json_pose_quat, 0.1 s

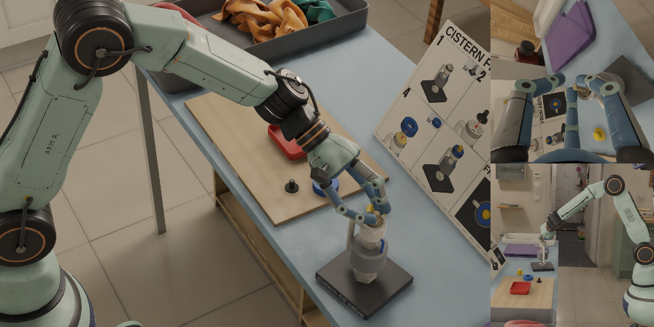R 524 -221 197, 38 -74 -56, -25 50 -83, 17, tips 0 -20 147, 12 8 148, -12 7 148. Base. Camera -10 -906 1131, 28 66 -70, 91 -40 -1
{"arm": {"position": [0.524, -0.221, 0.197], "rotation": [0.111, -0.204, 0.860, -0.454], "gripper": 0.017, "thumb": [0.000, -0.020, 0.147], "index": [0.012, 0.008, 0.148], "middle": [-0.012, 0.007, 0.148]}, "base": [0.000, 0.000, 0.000]}

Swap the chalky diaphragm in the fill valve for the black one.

{"arm": {"position": [0.527, -0.204, 0.216], "rotation": [0.113, -0.213, 0.862, -0.447], "gripper": 0.013, "index": [0.009, 0.008, 0.147], "middle": [-0.009, 0.006, 0.146]}}
